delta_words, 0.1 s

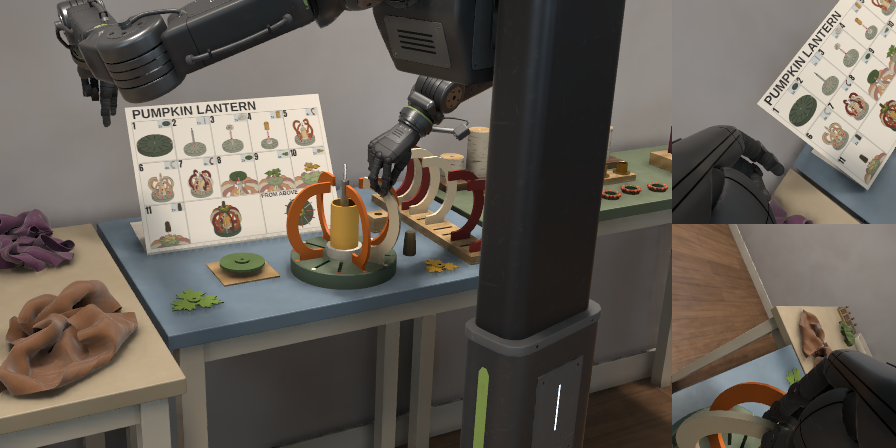R 93 491 1514, -22 96 15, -69 -4 -72, 1, tips 13 31 105, 20 44 106, 5 46 105, -9 36 47, -18 35 42. L -389 361 1506, 0 100 0, 10 0 -100, 45, tips 13 0 104, 13 -79 105, 6 -37 62, -8 -34 55, -18 -32 50. Base. Camera 1472, 0 35 94, 100 -1 0

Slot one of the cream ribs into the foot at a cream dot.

R left 3 down 5 away 4 close 1t503516494i498495498m499495497r500499500l500500500 L right 0 open 1t500500500i500500500m500500500r500500500l500500499
